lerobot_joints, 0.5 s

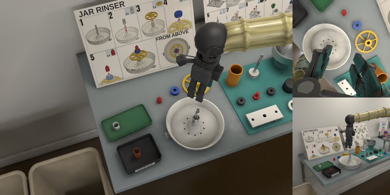R joints 130 26 61 94 -55 -80 33, 744 -40 165, 1 0 -100, 40 -92 0, 54. Torso joints 431. Camera 416 369 975, 43 -27 -86, -57 -82 -3
{"j1.pos": 130.0, "j2.pos": 25.6, "j3.pos": 61.3, "j4.pos": 94.0, "j5.pos": -55.2, "j6.pos": -80.4, "j7.pos": 32.8, "grip.pos": 48, "t1.pos": 430.9}

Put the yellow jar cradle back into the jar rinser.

{"j1.pos": 123.9, "j2.pos": 28.0, "j3.pos": 60.5, "j4.pos": 86.0, "j5.pos": -60.0, "j6.pos": -81.7, "j7.pos": 13.1, "grip.pos": 48, "t1.pos": 431.2}
